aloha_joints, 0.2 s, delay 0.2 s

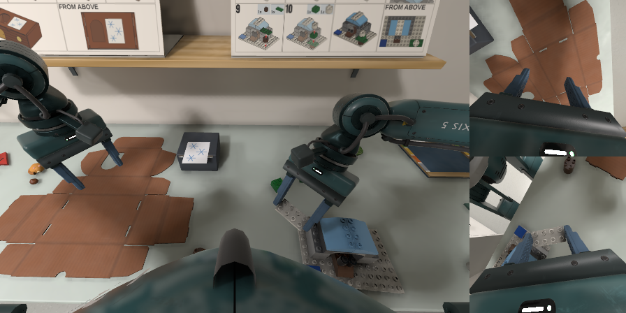R joints 95 55 -96 129 -65 73 -62, 287 -118 115, -30 33 -89, 74 67 0, 63. L joints 94 71 -82 124 -83 99 -75, 359 292 153, 0 1 -100, -78 62 0, 71. Torso joints 305. Base. Head 0 46. Camera 110 0 454, 70 0 -72, 0 -100 0
[1.645, 1.247, -1.433, 2.169, -1.440, 1.735, -1.308, 0.64, 1.667, 0.952, -1.674, 2.243, -1.137, 1.281, -1.088, 0.57, 0.305, 0.000, 0.000, 0.000, 0.000, 0.799]

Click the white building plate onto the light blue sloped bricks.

[1.646, 1.247, -1.433, 2.169, -1.441, 1.735, -1.307, 0.64, 1.669, 1.418, -1.653, 2.440, -1.160, 1.202, -0.932, 0.48, 0.305, 0.000, 0.000, 0.000, -0.001, 0.799]
